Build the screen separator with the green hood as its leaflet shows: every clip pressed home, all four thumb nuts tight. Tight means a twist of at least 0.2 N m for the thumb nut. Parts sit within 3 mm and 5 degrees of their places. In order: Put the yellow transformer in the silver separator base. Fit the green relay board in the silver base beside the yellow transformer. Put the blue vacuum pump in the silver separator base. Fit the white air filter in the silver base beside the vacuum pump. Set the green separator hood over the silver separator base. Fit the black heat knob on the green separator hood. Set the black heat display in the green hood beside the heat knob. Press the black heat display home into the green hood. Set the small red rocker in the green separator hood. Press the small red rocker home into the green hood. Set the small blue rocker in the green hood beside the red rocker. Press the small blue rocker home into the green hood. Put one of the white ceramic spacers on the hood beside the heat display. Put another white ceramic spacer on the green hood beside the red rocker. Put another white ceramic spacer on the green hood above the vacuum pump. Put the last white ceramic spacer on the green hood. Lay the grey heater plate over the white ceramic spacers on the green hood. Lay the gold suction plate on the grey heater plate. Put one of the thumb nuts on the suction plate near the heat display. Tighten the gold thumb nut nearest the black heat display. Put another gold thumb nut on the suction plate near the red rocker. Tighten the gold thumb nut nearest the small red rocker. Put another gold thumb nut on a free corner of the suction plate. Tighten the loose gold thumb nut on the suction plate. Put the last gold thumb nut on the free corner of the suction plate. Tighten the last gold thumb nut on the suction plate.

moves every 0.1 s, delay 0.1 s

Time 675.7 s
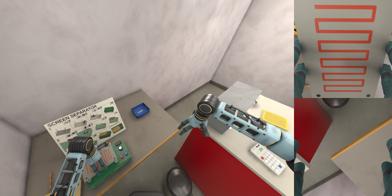C543 R565631322500600500400500500111t519434631i519566631m481566631r481434631e617578266 L431664293500600499560500420107t518563632i519440633m481440633r481563632e430620217 E500543

hold
L500499499
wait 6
L500500499
L500501499
L500503499
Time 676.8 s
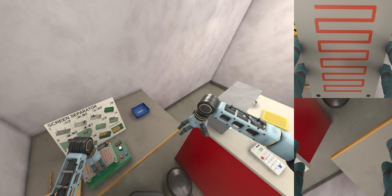C543 R565631322500600500400500500111t519434631i519566631m481566631r481434631e617578266 L431664293500600500560500420107t518563632i519440633m481440633r481563632e430620217 E500543

L500504499
L499504499t500473505
L499504499
L499503499
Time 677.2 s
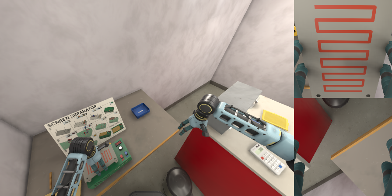C543 R565631322500600500400500500111t519434631i519566631m481566631r481434631e617578266 L431666293500600500560500420107t518563632i519440633m481440633r481563632e430620217 E500543

L500503499
L500503499
L500503499
L500503499
